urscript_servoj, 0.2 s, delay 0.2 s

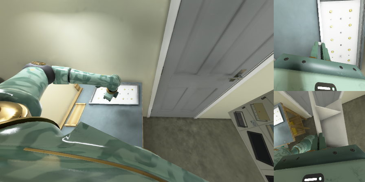R joints 50 114 -39 118 -87 81 -26, 324 -463 457, 39 19 -90, 26 -96 -9, 3. L joints 65 56 -98 107 88 -101 3, 365 353 121, -1 34 -94, 100 5 0, 11. Torso joints 559. Base. Head 22 51. Camera 88 28 679, 58 24 -78, 37 -93 0
servoj([0.8756, 1.9921, -0.6842, 2.0656, -1.5218, 1.4174, -0.4542]) # right
rq_move(249) # right
servoj([1.1423, 0.9832, -1.7134, 1.8655, 1.5324, -1.7693, 0.0558]) # left
rq_move(231) # left
set_torso([0.559])
set_base([0.000, 0.000, 0.0000])
set_head([0.3840, 0.8917])

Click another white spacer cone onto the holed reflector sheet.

servoj([0.8759, 1.9935, -0.6821, 2.0669, -1.5222, 1.4184, -0.4538]) # right
rq_move(254) # right
servoj([1.1139, 0.9018, -1.6663, 1.6480, 1.3913, -1.6038, -0.3995]) # left
rq_move(255) # left
set_base([0.000, 0.000, 0.0001])
